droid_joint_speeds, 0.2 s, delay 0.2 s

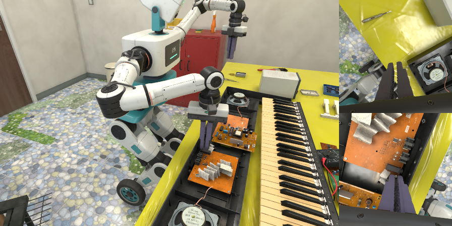R joints 75 73 -67 110 -91 100 118, 409 -373 38, 0 0 -100, -99 -15 0, 6. L joints -26 134 44 105 130 -88 106, 400 270 207, 0 0 -100, 91 -42 0, 8. Torso joints 193. Base. Camera 506 -974 516, -32 81 -50, 93 36 0

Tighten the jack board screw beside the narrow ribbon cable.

[0.17, 0.07, -0.21, 0.07, 0.03, -0.06, -1.41, 0.92, 0.00, 0.00, 0.00, 0.00, 0.00, 0.00, 0.00, 0.93, 0.000, 0.000, 0.000, 0.00]
